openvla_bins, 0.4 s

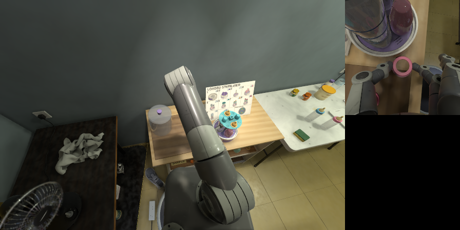R 315 177 1052, 48 41 78, 29 76 -58, 46, tips 0 -35 176, 30 99 175, 0 34 178, -30 104 172. Camera 1034, 0 -57 -82

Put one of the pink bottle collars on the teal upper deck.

122 109 109 130 126 122 52 128 128 128 128 125 129 128 128 128 128 124 130
